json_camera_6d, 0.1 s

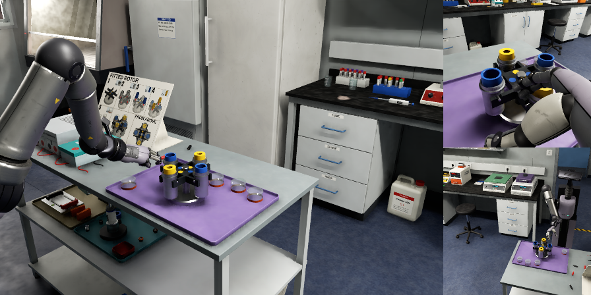R -234 38 1180, 3 37 93, 100 1 -4, 64, tips 13 1 105, 20 77 105, 6 77 105, -8 34 55. Base. Camera 627, 0 -93 -38
{"arm": {"position": [-0.234, 0.038, 1.180], "rotation": [0.026, -0.930, 0.367, 0.999, 0.011, -0.041], "gripper": 0.064, "thumb": [0.013, 0.001, 0.105], "index": [0.020, 0.077, 0.105], "middle": [0.006, 0.077, 0.105], "ring": [-0.008, 0.034, 0.055]}, "base": [0.000, 0.000, 0.000]}

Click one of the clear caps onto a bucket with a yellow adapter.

{"arm": {"position": [-0.288, 0.064, 1.212], "rotation": [0.020, -0.939, 0.343, 0.999, 0.010, -0.032], "gripper": 0.064, "thumb": [0.013, 0.001, 0.105], "index": [0.020, 0.077, 0.105], "middle": [0.005, 0.078, 0.105], "ring": [-0.009, 0.034, 0.055]}, "base": [0.000, 0.000, 0.000]}
